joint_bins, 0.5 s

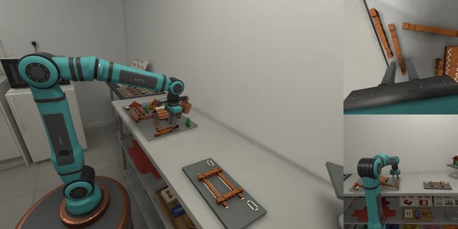R joints 30 -6 110 0 76 -11, 512 -265 41, 0 0 -100, 34 94 0, 28. Camera -132 -738 473, 73 54 -42, 62 -79 5

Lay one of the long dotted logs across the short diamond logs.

128 129 131 128 125 128 65
